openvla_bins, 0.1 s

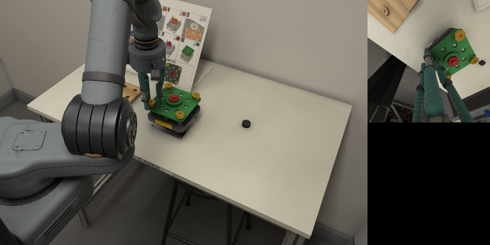R -100 -65 1043, -1 72 69, 49 -60 63, 31. Base. Camera 781, 0 -73 -69

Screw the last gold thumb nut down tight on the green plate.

128 128 128 128 95 98 61 128 128 128
